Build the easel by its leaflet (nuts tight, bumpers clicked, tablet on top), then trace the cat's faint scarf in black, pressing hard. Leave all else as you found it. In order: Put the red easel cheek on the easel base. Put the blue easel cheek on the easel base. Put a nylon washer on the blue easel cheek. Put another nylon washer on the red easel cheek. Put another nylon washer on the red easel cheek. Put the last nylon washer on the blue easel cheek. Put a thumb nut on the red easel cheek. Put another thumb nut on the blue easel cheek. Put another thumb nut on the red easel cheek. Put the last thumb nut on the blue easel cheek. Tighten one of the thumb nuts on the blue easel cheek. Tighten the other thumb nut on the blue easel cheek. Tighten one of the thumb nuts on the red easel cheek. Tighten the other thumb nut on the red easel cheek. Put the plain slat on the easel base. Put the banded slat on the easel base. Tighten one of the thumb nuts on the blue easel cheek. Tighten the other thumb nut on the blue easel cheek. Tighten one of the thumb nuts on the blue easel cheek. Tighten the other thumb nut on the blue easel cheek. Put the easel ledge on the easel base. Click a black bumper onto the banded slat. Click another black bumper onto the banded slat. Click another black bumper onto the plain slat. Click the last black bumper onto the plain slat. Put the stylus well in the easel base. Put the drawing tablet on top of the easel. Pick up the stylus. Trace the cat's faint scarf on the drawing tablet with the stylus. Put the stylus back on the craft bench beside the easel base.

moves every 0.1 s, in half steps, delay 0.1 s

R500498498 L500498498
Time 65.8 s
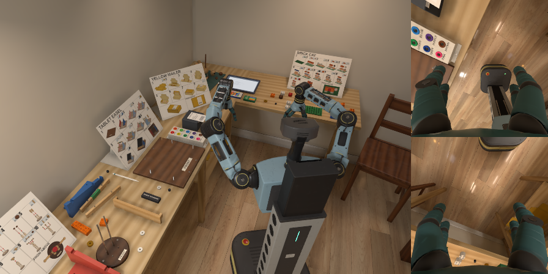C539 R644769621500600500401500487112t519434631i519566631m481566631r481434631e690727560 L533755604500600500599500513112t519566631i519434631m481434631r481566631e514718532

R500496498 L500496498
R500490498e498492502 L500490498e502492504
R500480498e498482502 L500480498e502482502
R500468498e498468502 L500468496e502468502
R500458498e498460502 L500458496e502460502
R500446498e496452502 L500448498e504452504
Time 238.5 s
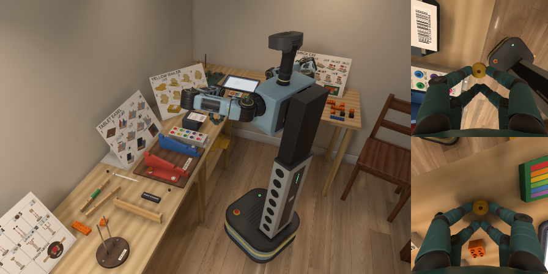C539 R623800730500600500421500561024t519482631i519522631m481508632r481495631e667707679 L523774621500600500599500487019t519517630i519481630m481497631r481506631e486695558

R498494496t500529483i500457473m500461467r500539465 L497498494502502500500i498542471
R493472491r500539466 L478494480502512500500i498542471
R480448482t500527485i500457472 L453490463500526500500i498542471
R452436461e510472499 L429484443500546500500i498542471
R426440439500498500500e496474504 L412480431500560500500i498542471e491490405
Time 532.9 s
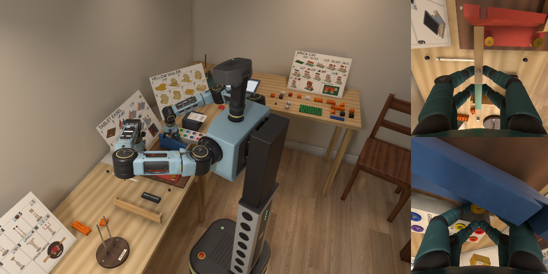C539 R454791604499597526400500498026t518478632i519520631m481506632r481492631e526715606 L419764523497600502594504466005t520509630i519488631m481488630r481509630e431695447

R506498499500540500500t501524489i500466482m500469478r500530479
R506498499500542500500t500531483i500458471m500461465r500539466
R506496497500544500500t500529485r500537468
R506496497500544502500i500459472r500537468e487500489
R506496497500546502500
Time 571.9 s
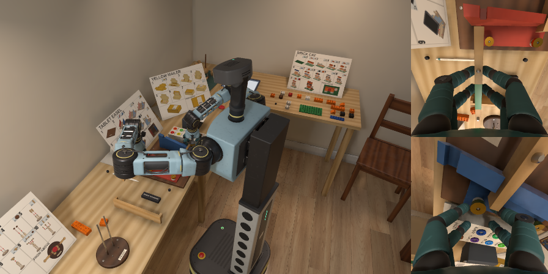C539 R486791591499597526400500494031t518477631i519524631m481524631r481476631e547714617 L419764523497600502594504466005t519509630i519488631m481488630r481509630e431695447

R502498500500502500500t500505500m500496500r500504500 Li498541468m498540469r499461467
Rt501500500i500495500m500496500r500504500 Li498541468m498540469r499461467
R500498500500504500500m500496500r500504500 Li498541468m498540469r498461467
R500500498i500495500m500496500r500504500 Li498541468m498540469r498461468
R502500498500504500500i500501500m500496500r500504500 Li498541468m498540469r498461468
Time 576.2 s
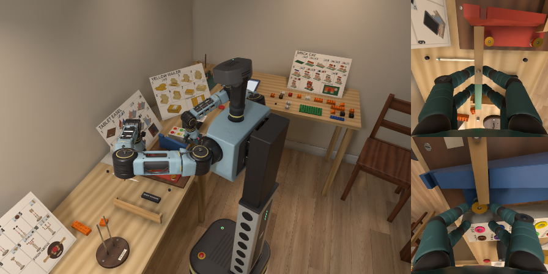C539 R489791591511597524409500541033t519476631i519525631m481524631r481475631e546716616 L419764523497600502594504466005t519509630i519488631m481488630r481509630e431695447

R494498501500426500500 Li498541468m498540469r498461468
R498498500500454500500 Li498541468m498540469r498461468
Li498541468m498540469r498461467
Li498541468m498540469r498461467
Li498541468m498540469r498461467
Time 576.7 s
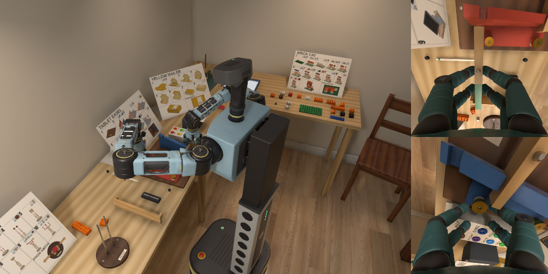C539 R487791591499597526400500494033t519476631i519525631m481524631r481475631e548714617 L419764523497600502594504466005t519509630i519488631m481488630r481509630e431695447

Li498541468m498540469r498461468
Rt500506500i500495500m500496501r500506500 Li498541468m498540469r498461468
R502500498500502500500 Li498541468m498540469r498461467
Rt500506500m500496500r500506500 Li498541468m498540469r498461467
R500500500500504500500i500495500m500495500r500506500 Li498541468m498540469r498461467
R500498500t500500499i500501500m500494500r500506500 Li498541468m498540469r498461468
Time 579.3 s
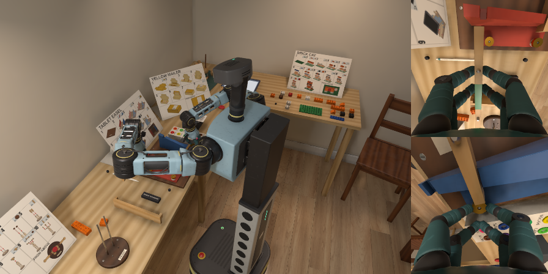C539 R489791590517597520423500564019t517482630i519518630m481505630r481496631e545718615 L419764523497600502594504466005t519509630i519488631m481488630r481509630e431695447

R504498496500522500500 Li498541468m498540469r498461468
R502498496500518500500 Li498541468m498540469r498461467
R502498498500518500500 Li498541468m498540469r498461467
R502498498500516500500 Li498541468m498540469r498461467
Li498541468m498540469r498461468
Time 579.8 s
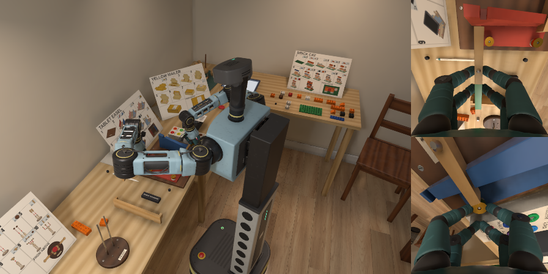C539 R490791590519596518432500573019t517482630i519518630m481505630r481496631e544718615 L419764523497600502594504466005t519509630i519488631m481488630r481509630e431695447

R502498498500508500500 Li498541468m498540469r498461468
Li498541468m498540469r498461467
Rt502529485i499460474 Li498541468m498540469r498461467
Ri498460474 Li498541468m498540469r498461467
Ri498460474 Li498541468m498540469r498461468
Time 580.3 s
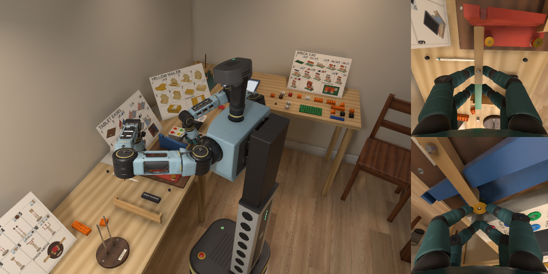C539 R490791590520596517434500575019t517482630i519518630m481505630r481496631e544719615 L419764523497600502594504466005t519509630i519488631m481488630r481509630e431695447

Ri498460474 Li498541468m498540469r498461468
Ri498460474 Li498541468m498540469r498461467
Ri498460474 Li498541468m498540469r498461467
Ri498460474 Li498541468m498540469r498461467
Ri498460474 Li498541468m498540469r498461468
Ri498460474 Li498541468m498540469r498461468
Ri498460474 Li498541468m498540469r498461467
Ri498460474 Li498541468m498540469r498461467
Rt501527486i498462476m500464470r500537468 Li498541468m498540469r498461467
R500498498500500502500t501514494i499480491m500480488r500521487 Li498541468m498540469r498461468
R500498498500498502500t500499500i500501500m500501500r500499500 Li498541468m498540469r498461468
R500498498500496500500t500498500i500502500m500502500r500498500 Li498541468m498540469r498461467
R500498500500496500500t500496500i500504500m500504500r500496500 Li498541468m498540469r498461467
R502498500500496500500t501492500i500508500m500514500r500486500 Li498541468m498540469r498461467
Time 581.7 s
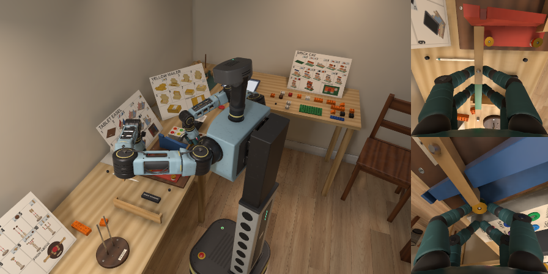C539 R490791590519597518432500573026t517479630i519521630m481508631r481493631e544719615 L419763523497600502594504466005t519509630i519488631m481488630r481509630e431695447

R502498500500496500500t501491501i500509501m500515501r500483500 Li498541468m498540469r498461468
R502498500500494500500t501496501i500504501m500513500r500485500 Li498541468m498540469r498461468
R502500500500494500500t501502501i500499501m500507500 Li498541468m498540469r498461467
R500500502500476500500i500497500 Li498541468m498540469r498461467
R496500504500448500500 Li498541468m498540469r498461467
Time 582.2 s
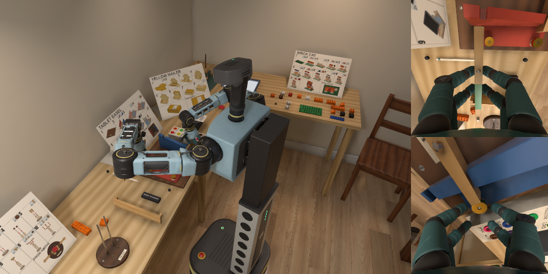C539 R490791590518597519428500569035t519475631i519526631m481524631r481476631e545718615 L419764523497600502594504466005t519509630i519488631m481488630r481509630e431695447

R494498503500422500500t500501500 Li498541468m498540469r498461468
R492498503500410500500e507480509 Li498541468m498540469r498461468
R492498503500406500500e509478509 Li498541468m498540469r498461467
R492500503500406500500e511478509 Li498541468m498540469r498461467
R492498501500426500500 Li498541468m498540469r498461467
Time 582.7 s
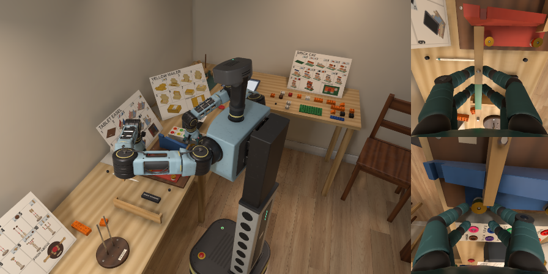C539 R487791591504597526401500514033t519475631i519525631m481524631r481475631e546715617 L419763523497600502594504466005t519509630i519488631m481488630r481509630e431695447

R496498500500456500500 Li498541468m498540469r498461468
Li498541468m498540469r498461468
Li498541468m498540469r498461467
Li498541468m498540469r498461467
Li498541468m498540469r498461467
Rt500505500i500495500m500495500r500505500 Li498541468m498540469r498461468
Li498541468m498540469r498461468
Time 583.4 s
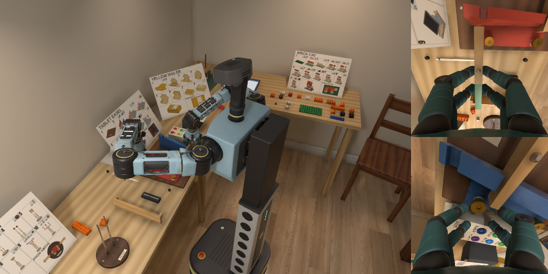C539 R486791591499597526400500495033t519475631i519525631m481524631r481475631e547714617 L419764523497600502594504466005t519509630i519488631m481488630r481509630e431695447

R502500498500502500500t500505500m500495500r500505500 Li498541468m498540469r498461467
Rt500501500i500495500m500495500r500505500 Li498541468m498540469r498461467
R502500498500504500500m500495500r500505500 Li498541468m498540469r498461467
Ri500500501m500495500r500505500 Li498541468m498540469r498461468
R502500500500504500500i500501500m500495500r500505500 Li498541468m498540469r498461468
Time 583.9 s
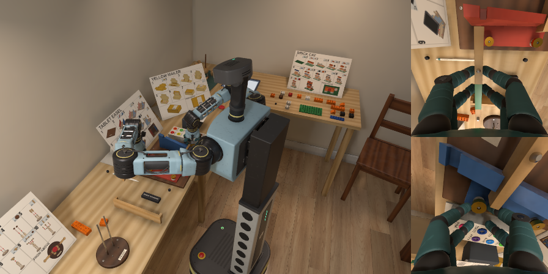C539 R486791591499597526400500496024t519479632i519519631m481516631r481483631e547714617 L419764523497600502594504466005t519509630i519488631m481488630r481509630e431695447

Rm500495500r500505500 Li498541468m498540469r498461467
Rm500495500r500505500 Li498541468m498540469r498461467
R502498498500502500500m500495500r500505500 Li498541468m498540469r498461467
R502498498500504500500m500495500r500505500 Li498541468m498540469r498461467
Rm500495500r500505500 Li498541468m498540469r498461468
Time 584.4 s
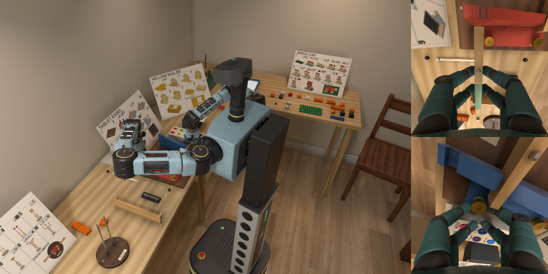C539 R487791591500597526400501498025t519479632i519520631m481510631r481489631e547714617 L419764523497600502594504466005t519509630i519488631m481488630r481509630e431695447

R502500500500508500500t500502500i500498500m500499500r500501500 Li498541468m498540469r498461468
R504500500500520500500t500514494i500480492m500483490r500517490 Li498541468m498540469r498461467
R506500499500534502500t500525488i500465481m500469477r500531477 Li498541468m498540469r498461467
R506498499500544502500t500531483i500458471m500462467r500538467 Li498541468m498540469r498461467
R506498499500546502500t500529485m500464469r500537469 Li498541468m498540469r498461467
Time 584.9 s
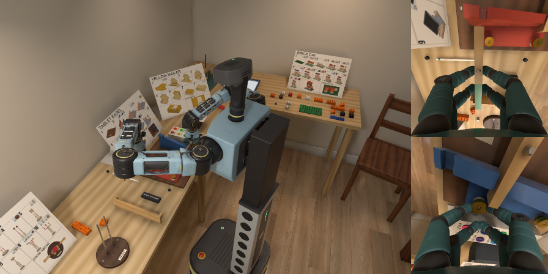C539 R487791591503597526401500512020t519482630i519518630m481505629r481495630e547715617 L419764523497600502594504466005t519509630i519488631m481488630r481509630e431695447

R506498497500548500500 Li498541468m498540469r498461467
R506498497500550500500i500459472 Li498541468m498540469r498461467
R506496497502550500500 Li498541468m498540469r498461467
R506498497502548500500 Li498541468m498540469r498461467
R504498496500538500500 Li498541468m498540469r498461468
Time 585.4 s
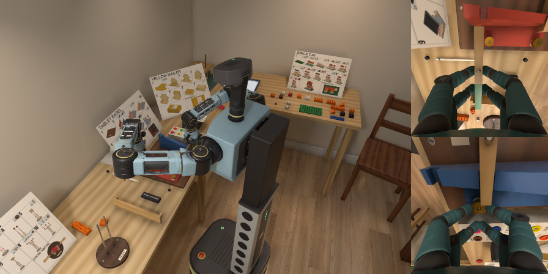C539 R489791591512597523410500544019t517482630i519517630m481504629r481495629e545717616 L419764523497600502594504466005t519509630i519488631m481488630r481509630e431695447

R502498500500494500500 Li498541468m498540469r498461468
R502498504 Li498541468m498540469r498461467
Li498541468m498540469r498461467
Li498541468m498540469r498461467
Li498541468m498540469r498461467
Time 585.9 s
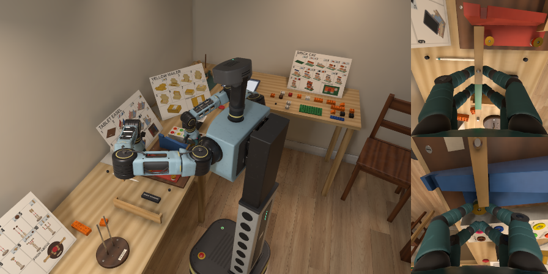C539 R488791590512597523411500545018t519483630i519517630m481504629r481495629e545718616 L419764523497600502594504466005t519509630i519488631m481488630r481509630e431695447

Rt499522490i500467481m500471479r500529479 Li498541468m498540469r498461467
R505500507500498500500t500508497i500488495m500489494r500511494 Li498541468m498540469r498461467
R507500509500496500500t500499500i500501500m500501500r500499500 Li498541468m498540469r498461467
R507500509500494500500t500497500i500503500m500503500r500497500 Li498541468m498540469r498461467
R507500509500492500500t500495500i500504500m500505500r500495500 Li498541468m498540469r498461467
R506500505500492500500t499490500i500509500m500517500r500483500 Li498541468m498540469r498461467
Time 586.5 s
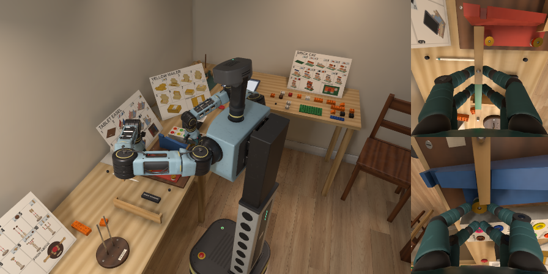C539 R489791591511597523410500544025t519479630i519521631m481507630r481492630e546718616 L419764523497600502594504466005t519509630i519488631m481488630r481509630e431695447

R502500500500492500500t499491501i500510500m500517501r500483501 Li498541468m498540469r498461467
R500498498500494500500t499498501i500504500m500514501 Li498541468m498540469r498461467
R500498498500494500500i500499501 Li498541468m498540469r498461467
R502496500500494500500t500503500i500497500r500497500 Li498541468m498540469r498461468
R502492500500494502500i500498500 Li498541468m498540469r498461468
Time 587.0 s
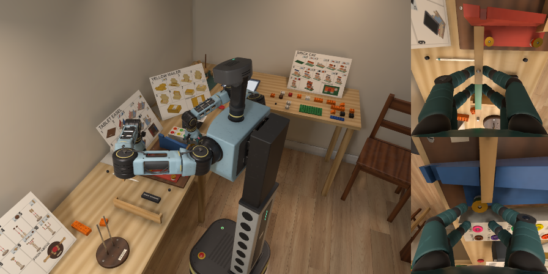C539 R489791591510597524408500539037t518474631i519527631m481525631r481475631e547717616 L419764523497600502594504466005t519509630i519488631m481488630r481509630e431695447

R502482500500492502500 Li498541468m498540469r498461467
R500470500500490500500 Li498541468m498540469r498461467
R500458500500486500500 Li498541468m498540469r498461467
R500452500500486500500 Li498541468m498540469r498461467
R500462500500488500500 Li498541468m498540469r498461467
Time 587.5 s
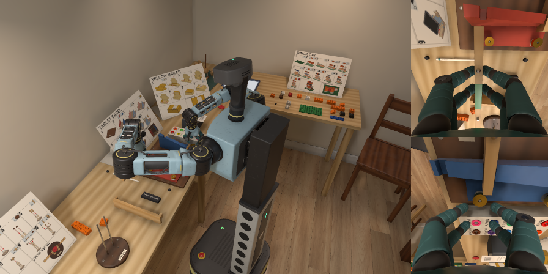C539 R489785591507597524405500531036t518474631i519526631m481525631r481474631e548714617 L419764523497600502594504466005t519509630i519488631m481488630r481509630e431695447

Li498541468m498540469r498461467
Li498541468m498540469r498461467
Li498541468m498540469r498461467
Li498541468m498540469r498461468
Li498541468m498540469r498461468
R490492503500506500500t500502499i500496499m500496499r500504499 Li498541468m498540469r498461467
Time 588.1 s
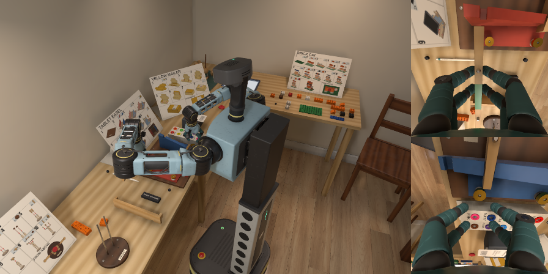C539 R488782592507597525404500528036t518474631i519526631m481525631r481474631e548713618 L419764523497600502594504466005t519509630i519488631m481488630r481509630e431695447

R469478511500512500500t500506499i500491498m500491498r500509498 Li498541468m498540469r498461467
R435468524500526500500t500502500i500497500m500497500r500503500e447486485 Li498541468m498540469r498461467
R404466535502544500500t500499501i500502501m500503501r500497501e424488473 Li498541468m498540469r498461467
R383472541502556500500t500497501e402492456 Li498541468m498540469r498461468
R375478542502560502500e395498444 Li498541468m498540469r498461468
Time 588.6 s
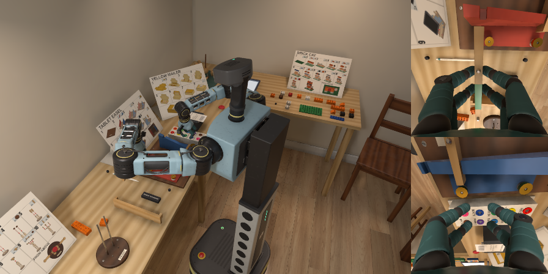C539 R474777597513597523413501549031t518476631i519523631m481523631r481476631e537712614 L419763523497600502594504466005t519509630i519488631m481488630r481509630e431695447

R390494538500550502500e407502441 Li498541468m498540469r498461467
R417516528502534504500 Li498541468m498540469r498461467
R450526519502518504500 Li498541468m498540469r498461467
R477522510 Li498541468m498540469r498461468
R496510504502502502500 Li498541468m498540469r498461468
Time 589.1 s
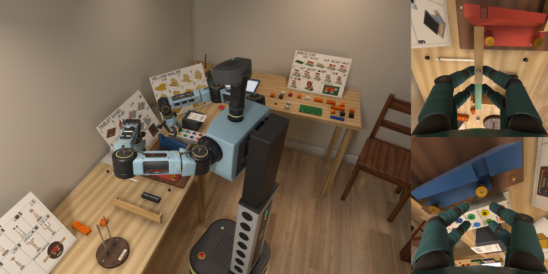C539 R457779603518597518428501569033t518475631i519524631m481525631r481475631e523713604 L419764523497600502594504466005t519509630i519488631m481488630r481509630e431695447

Li498541468m498540469r498461467
Li498541468m498540469r498461467
R502500500 Li498541468m498540469r498461467
Li498541468m498540469r498461468
Li498541468m498540469r498461468
Li498541468m498540469r498461467
Li498541468m498540469r498461467
R502500500r500501500 Li498541468m498540469r498461467
R502514500 Li498541468m498540469r498461468
R502528500 Li498541468m498540469r498461468
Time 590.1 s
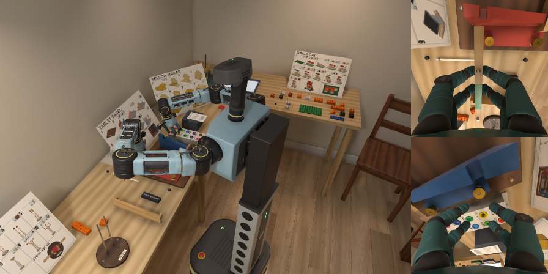C539 R457780603518597519427500569033t518475631i519524631m481525631r481475631e522714604 L419764523497600502594504466005t519509630i519488631m481488630r481509630e431695447

R502540500 Li498541468m498540469r498461467
R502542500 Li498541468m498540469r498461467
R502538498 Li498541468m498540469r498461467
R502532498 Li498541468m498540469r498461468
R504524498 Li498541468m498540469r498461468
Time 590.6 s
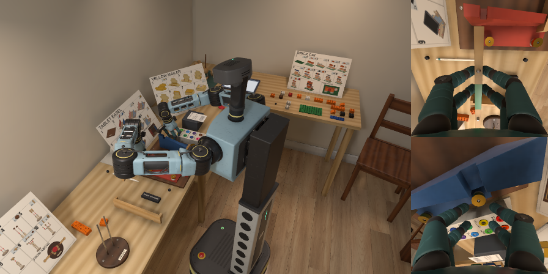C539 R457787603518597519427500569033t518475631i519524631m481525631r481476631e522717602 L419764523497600502594504466005t519509630i519488631m481488630r481509630e431695447

R504518500 Li498541468m498540469r498461467
Li498541468m498540469r498461467
Li498541468m498540469r498461467
Li498541468m498540469r498461468
Li498541468m498540469r498461468
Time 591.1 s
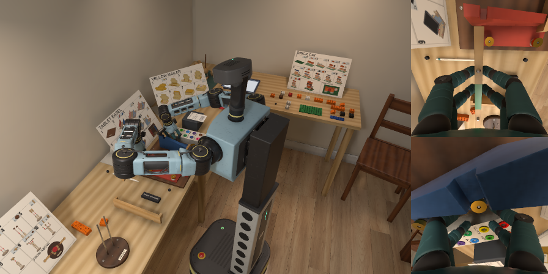C539 R457791603518597519427500569033t518475631i519524631m481525631r481476631e522719601 L419764523497600502594504466005t519509630i519488631m481488630r481509630e431695447

Li498541468m498540469r498461467
Li498541468m498540469r498461467
Rt500505500i500495500m500495500r500505500 Li498541468m498540469r498461467
R502498498500498500500 Li498541468m498540469r498461468
Rt500505500i500495500m500495500 Li498541468m498540469r498461468
Rt500505500i500495500m500495500r500505500 Li498541468m498540469r498461467
R502498500500498500500t500500499i500495500m500495500 Li498541468m498540469r498461467
R502500500500496500500t500499500i500500499m500495500r500504500 Li498541468m498540469r498461467
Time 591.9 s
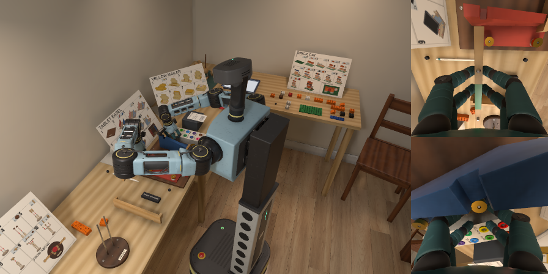C539 R457791603518597519427500568023t518480632i519520631m481519631r481482631e522718601 L419764523497600502594504466005t519509630i519488631m481488630r481509630e431695447

Ri500500499m500495500r500505500 Li498541468m498540469r498461468
R502500500500496500500m500495500 Li498541468m498540469r498461468
Rm500495500r500505500 Li498541468m498540469r498461467
R502498500500498502500m500495500r500505500 Li498541468m498540469r498461467
R502498500500498502500m500495500 Li498541468m498540469r498461467
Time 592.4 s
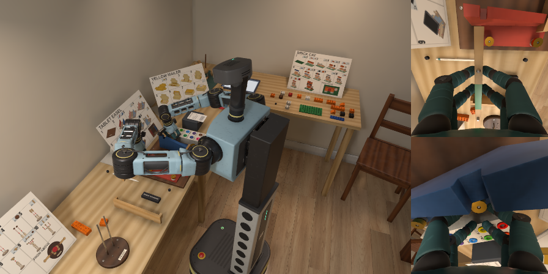C539 R457791603517597520425500566025t518479631i519520631m481511631r481489631e522718601 L419764523497600502594504466005t519509630i519488631m481488630r481509630e431695447

R502498500500496500500m500495500r500505500 Li498541468m498540469r498461468
R502498500500490500500m500495500r500505500 Li498541468m498540469r498461468
R502498500500476500500r500505500 Li498541468m498540469r498461467
R500498502500464500500t500508498i500491498m500491496r500508496 Li498541468m498540469r498461467
R498500502500458500500t500520492i500473488m500475484r500524484 Li498541468m498540469r498461467
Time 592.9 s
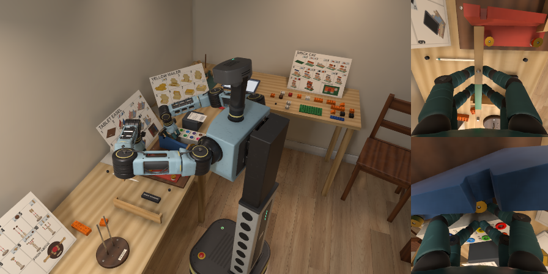C539 R457791603515597521418500557024t518480631i519520631m481506632r481493631e523718602 L419764523497600502594504466005t519509630i519488631m481488630r481509630e431695447

R498500502500456500500t500528485i500460475m500463469r500536470e503492506 Li498541468m498540469r498461468
R498498502500456500500t500529483i500458471m500461466r500538467 Li498541468m498540469r498461468
R498498502500456500500t500528484r500537468 Li498541468m498540469r498461467
R496498500500456500500t500527486i500458471 Li498541468m498540469r498461467
R494498495498456500500 Li498541468m498540469r498461467
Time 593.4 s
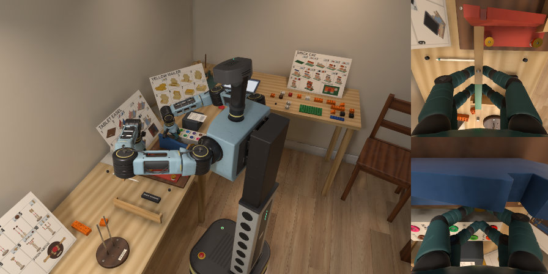C539 R456791605508596525405500531017t518484629i519518630m481504630r481495630e524717604 L419764523497600502594504466005t519509630i519488631m481488630r481509630e431695447

R495498493498454500500 Li498541468m498540469r498461468
R495498493498454500500 Li498541468m498540469r498461468
R495498491500454500500 Li498541468m498540469r498461467
R497498492500462500500 Li498541468m498540469r498461467
Li498541468m498540469r498461467
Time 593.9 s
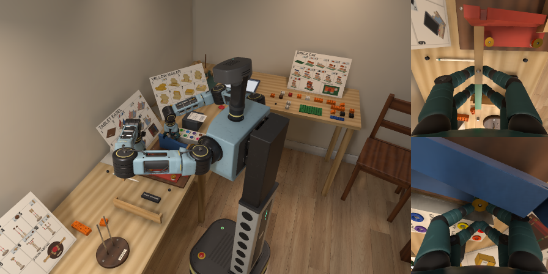C539 R454791605499596527400500497017t519484629i519518630m481504630r481495630e527716606 L419764523497600502594504466005t519509630i519488631m481488630r481509630e431695447

R501498490498488500500 Li498541468m498540469r498461468
Li498541468m498540469r498461468
Li498541468m498540469r498461467
Li498541468m498540469r498461467
Rt500519491i500466480m500469477r500530478 Li498541468m498540469r498461467
R502498484498502500500t500507498i500487495m500488494r500511494 Li498541468m498540469r498461468
R502496480t500499500i500501500m500501500r500499500 Li498541468m498540469r498461468
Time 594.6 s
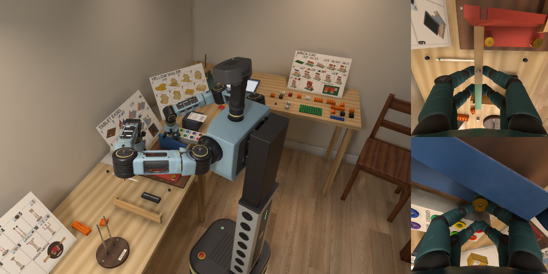C539 R454791605498596526400500493017t519484629i519518630m481505630r481495630e527716607 L419764523497600502594504466005t519509630i519488631m481488630r481509630e431695447

R502496480498504500500t500497500i500503500m500503500r500497500 Li498541468m498540469r498461467
R502498484498504500500t500496500i500504500m500505500r500496500 Li498541468m498540469r498461467
R501498492500506500500t500491501i500507500m500517500r500484501 Li498541468m498540469r498461467
R502500498500506500500t500490501i500506500 Li498541468m498540469r498461468
R502500498500506500500t500495501i500503500m500513500r500487500 Li498541468m498540469r498461468
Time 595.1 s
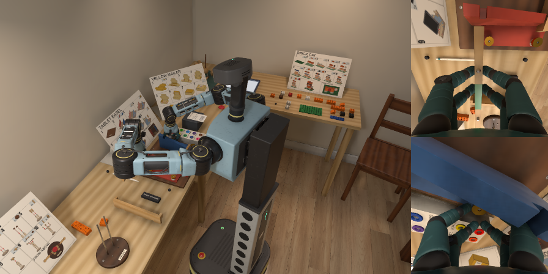C539 R454791602499597526400500495029t519478630i519523631m481512631r481489631e527716606 L419763523497600502594504466005t519509630i519488631m481488630r481509630e431695447

R504498498500510500500t500502501 Li498541468m498540469r498461467
R506498499500526500500i500499500r500497500e489496493 Li498541468m498540469r498461467
R508498499500544500500 Li498541468m498540469r498461467
R510498499500558498500i500498500 Li498541468m498540469r498461468
R510498497500564498500 Li498541468m498540469r498461468
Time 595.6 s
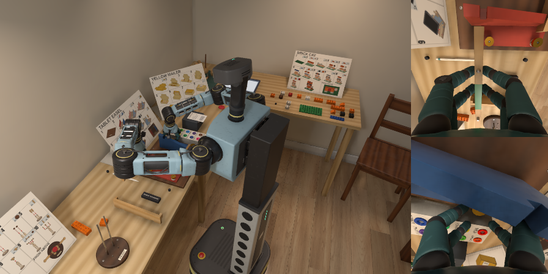C539 R455791602503597525401500513034t519475631i519526631m481524631r481476631e525716605 L419764523497600502594504466005t519509630i519488631m481488630r481509630e431695447

R510498497500566500500 Li498541468m498540469r498461467
R510498497502566500500 Li498541468m498540469r498461467
R508498497500564500500 Li498541468m498540469r498461467
R509500495500560500500 Li498541468m498540469r498461468
R506500497500544500500 Li498541468m498540469r498461468
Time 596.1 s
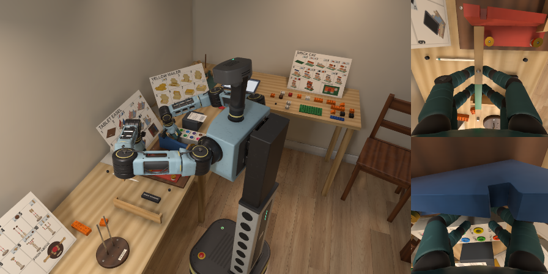C539 R457791602514597521416500554033t519476631i519525631m481525631r481476631e522718602 L419764523497600502594504466005t519509630i519488631m481488630r481509630e431695447

Li498541468m498540469r498461467
Li498541468m498540469r498461467
Li498541468m498540469r498461467
Li498541468m498540469r498461468
Li498541468m498540469r498461468
Rt500506500i500495500m500495500r500505500 Li498541468m498540469r498461467
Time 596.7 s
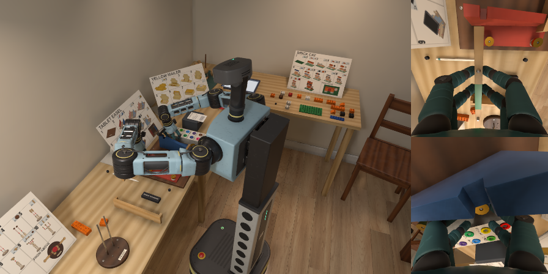C539 R457791601518597518428501569033t519476631i519525631m481525631r481476631e521719600 L419764523497600502594504466005t519509630i519488631m481488630r481509630e431695447

R502498504502498502500 Li498541468m498540469r498461467
R503500506t500506500i500495500r500505500 Li498541468m498540469r498461467
R503500506502496500500t500506500i500501500m500495500r500505500 Li498541468m498540469r498461468
R504500504500496500500t500501500m500495500r500505500 Li498541468m498540469r498461468
Rr500505500 Li498541468m498540469r498461467
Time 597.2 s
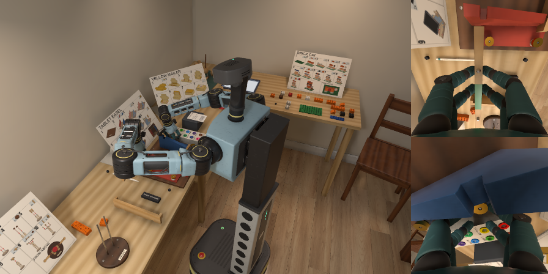C539 R457791602517597519426500568025t519482632i519523631m481518631r481483631e522719601 L419763523497600502594504466005t519509630i519488631m481488630r481509630e431695447

R502498502500498500500m500495500r500505500 Li498541468m498540469r498461467
R502498500500498500500m500495500r500505500 Li498541468m498540469r498461467
R502498500500496500500r500505500 Li498541468m498540469r498461468
Rm500495500r500505500 Li498541468m498540469r498461468
Rm500495500r500505500 Li498541468m498540469r498461467
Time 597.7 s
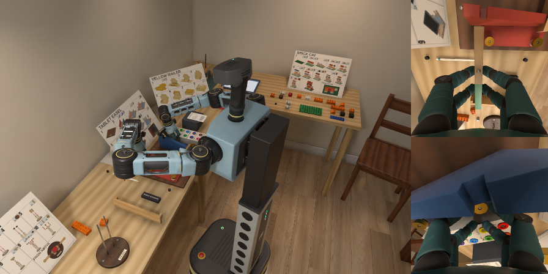C539 R457791602517597519425500566026t519481632i519523631m481511631r481490631e522719601 L419764523497600502594504466005t519509630i519488631m481488630r481509630e431695447

R502500500500498500500m500495500r500505500 Li498541468m498540469r498461467
R502500500500490500500m500495500r500505500 Li498541468m498540469r498461467
R500500502500476500500t500503499i500498499m500499499r500501499e502494502 Li498541468m498540469r498461468
R500498504500464500500t500514494i500481493m500484491r500517490 Li498541468m498540469r498461468
R498498504500458500500t500525488i500465483m500469478r500531477 Li498541468m498540469r498461467
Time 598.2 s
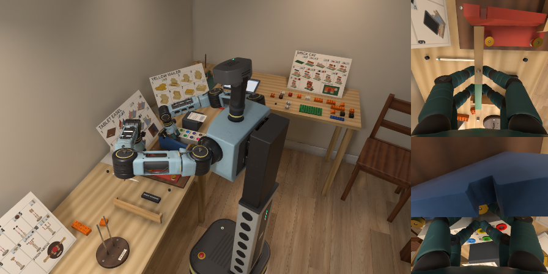C539 R457791602515597521418500557022t519482631i519521630m481507630r481494630e522718602 L419764523497600502594504466005t519509630i519488631m481488630r481509630e431695447

R498498504500456502500t500531482i500458474m500462468r500538467 Li498541468m498540469r498461467
R498498504500456502500t499530483r500537468 Li498541468m498540469r498461467
R497498506500456500500 Li498541468m498540469r498461468
R497498506500456500500 Li498541468m498540469r498461468
R497498506500454500500e509488511 Li498541468m498540469r498461467
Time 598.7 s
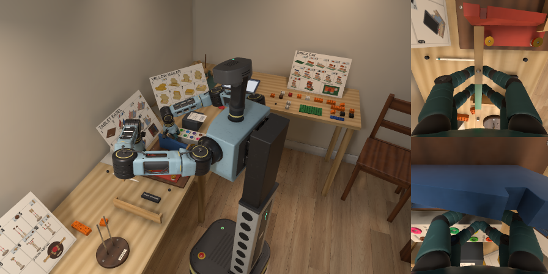C539 R455791602507597525404500528018t519484630i519519630m481505629r481496630e524717604 L419764523497600502594504466005t519509630i519488631m481488630r481509630e431695447

R497498506500454500500 Li498541468m498540469r498461467
R497498506500454500500 Li498541468m498540469r498461467
R495498506500456500500 Li498541468m498540469r498461468
R498498504500464500500 Li498541468m498540469r498461468
R498498504500478500500 Li498541468m498540469r498461467
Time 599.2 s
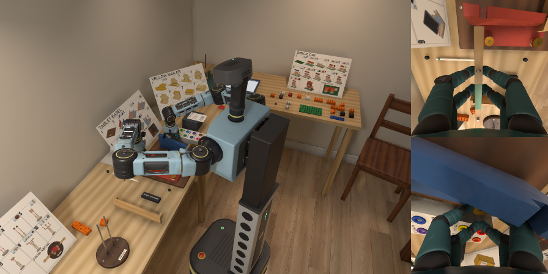C539 R454791603499597526400500496018t519484630i519519630m481505629r481496630e526716606 L419763523497600502594504466005t519509630i519488631m481488630r481509630e431695447

R500498504 Li498541468m498540469r498461467
Li498541468m498540469r498461468
Li498541468m498540469r498461468
Li498541468m498540469r498461467
R502500500 Li498541468m498540469r498461467
Li498541468m498540469r498461468
Li498541468m498540469r498461468
Li498541468m498540469r498461467
Li498541468m498540469r498461467
Li498541468m498540469r498461468
Rm500464469r500536468 Li498541468m498540469r498461468
Rm500465469r500535468 Li498541468m498540469r498461467
Rt500527486i500461476m500467472r500533471 Li498541468m498540469r498461467
Rt500514495i500479492m500484489r500516489 Li498541468m498540469r498461468
R502498504500502500500t500499500i500501500m500504500r500496500 Li498541468m498540469r498461468
R502498504500504500500t500498500i500502500m500507500r500494500 Li498541468m498540469r498461467
